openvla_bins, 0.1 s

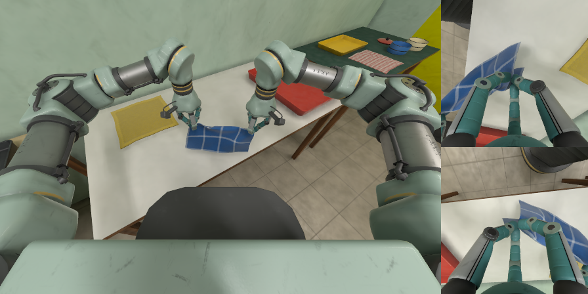R 131 -70 558, 0 58 82, -100 -7 5, 3, tips 0 -2 147, 13 7 142, -10 7 148. L -113 -87 570, 0 58 82, -100 -7 5, 3, tips 0 1 147, 10 -8 147, -13 -8 142. Base. Head 0 54. Camera 587, 0 -58 -82

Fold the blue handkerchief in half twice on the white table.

128 128 128 128 128 128 7 128 128 128 128 128 128 128 128 128 128 128 128 128 128 128 6 128 128 128 128 128 128 128 128 128 128 128 120 128 128
